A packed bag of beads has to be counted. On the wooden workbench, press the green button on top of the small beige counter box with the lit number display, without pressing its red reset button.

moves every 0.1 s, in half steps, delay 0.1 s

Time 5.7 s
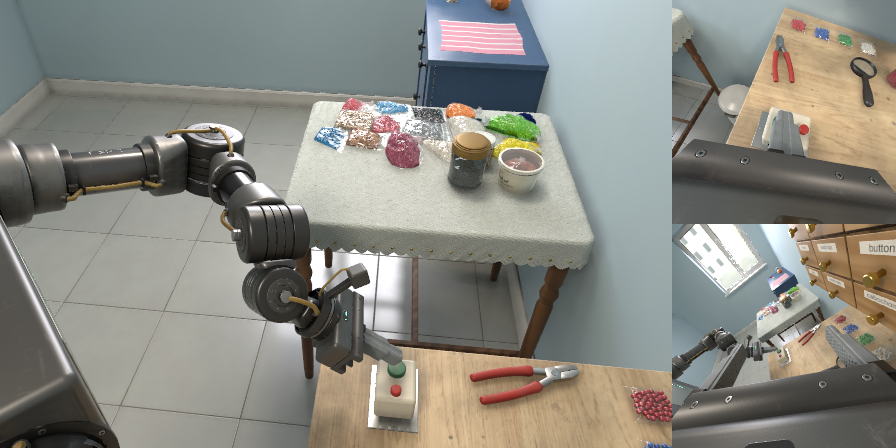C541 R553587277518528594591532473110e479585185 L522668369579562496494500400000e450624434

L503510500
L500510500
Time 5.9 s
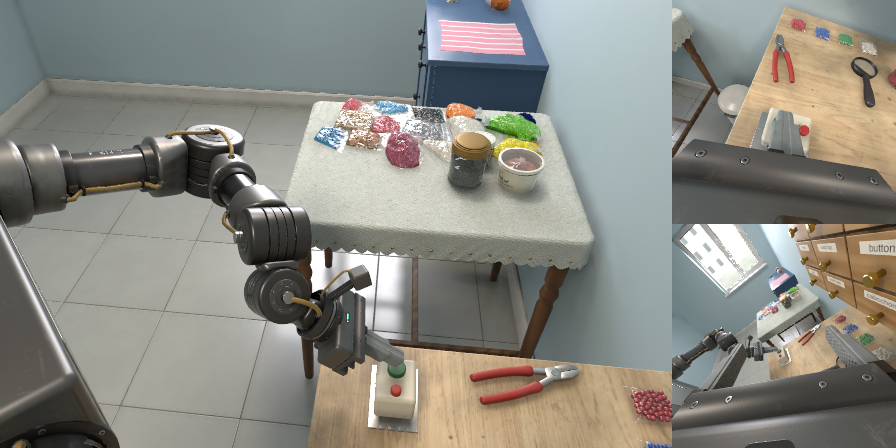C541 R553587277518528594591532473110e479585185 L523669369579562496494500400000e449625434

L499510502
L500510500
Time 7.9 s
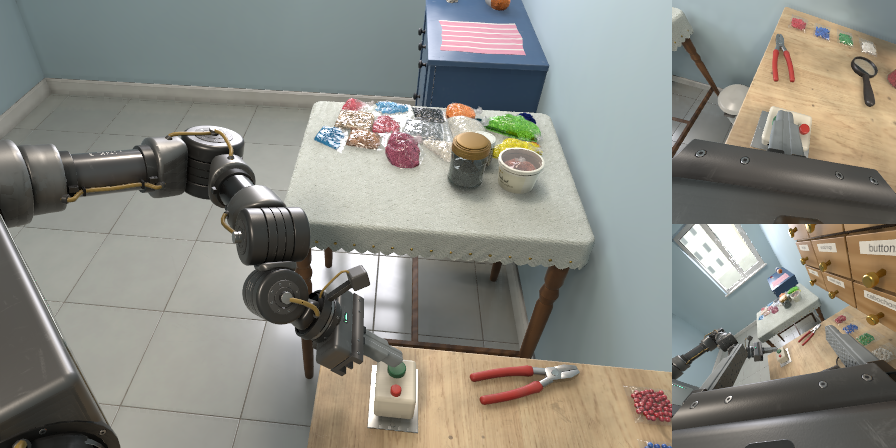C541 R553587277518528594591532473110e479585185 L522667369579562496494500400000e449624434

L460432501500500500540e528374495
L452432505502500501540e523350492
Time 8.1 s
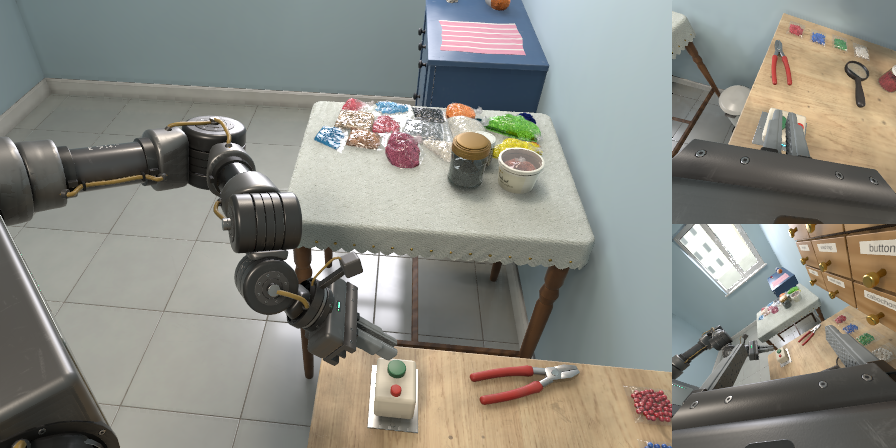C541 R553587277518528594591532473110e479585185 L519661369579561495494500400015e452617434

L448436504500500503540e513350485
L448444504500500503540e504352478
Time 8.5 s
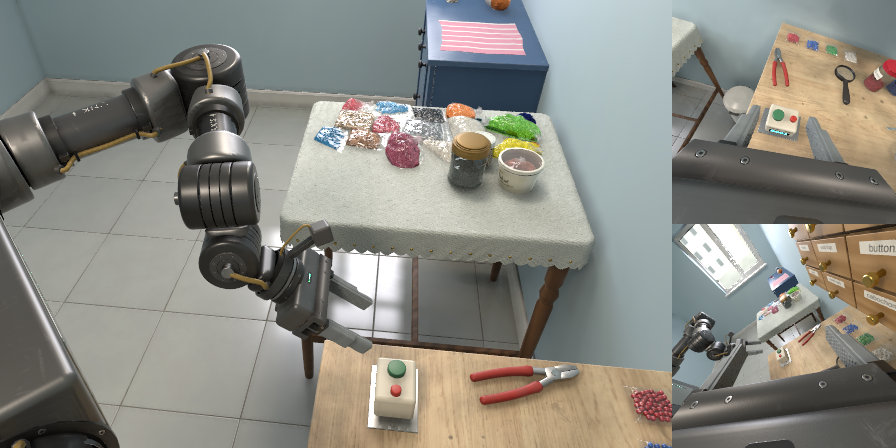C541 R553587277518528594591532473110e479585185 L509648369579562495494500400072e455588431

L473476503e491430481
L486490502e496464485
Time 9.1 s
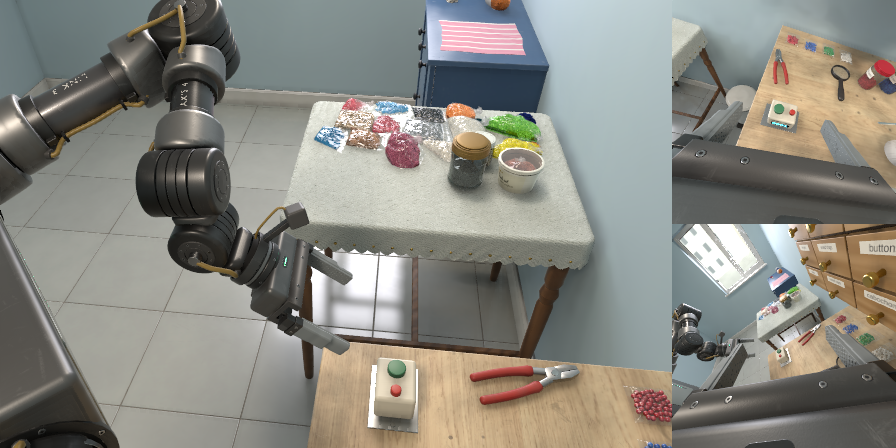C541 R553587277518528594591532473110e479585185 L503643370578562495494500400110e453572428

hold
L500500500
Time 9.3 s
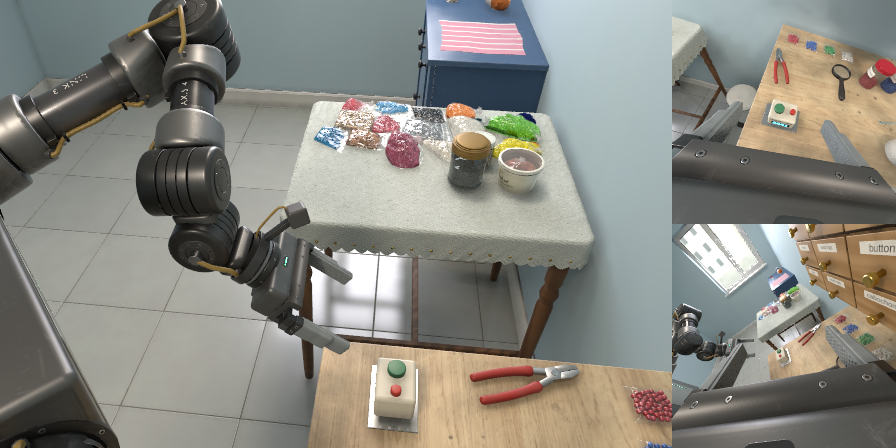C541 R553587277518528594591532473110e479585185 L503643370578562496494500400110e453572428

hold
hold
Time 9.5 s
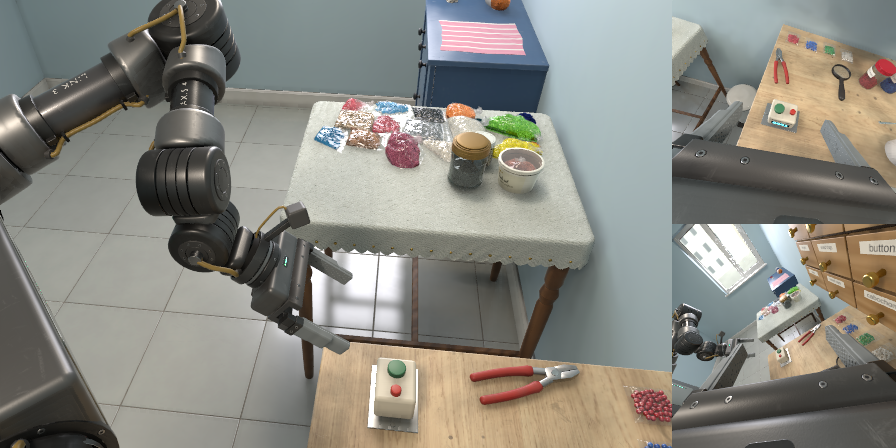C541 R553587277518528594591532473110e479585185 L503643370578562496494500400110e453572428

hold
hold
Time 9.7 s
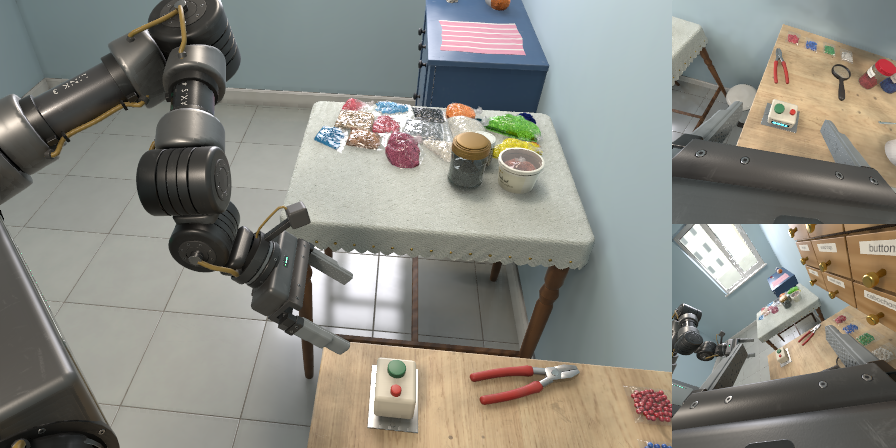C541 R553587277518528594591532473110e479585185 L503643370578562495494500400110e453572428

hold
hold
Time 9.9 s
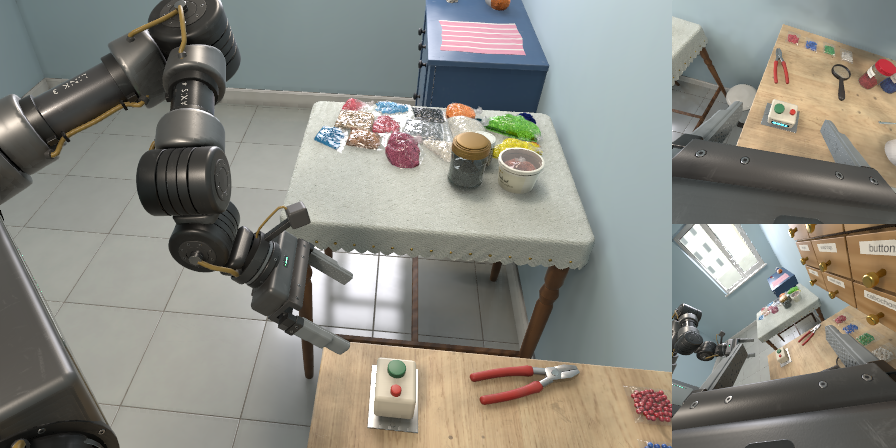C541 R553587277518528594591532473110e478585185 L503643370578562495494500400110e453572428

done
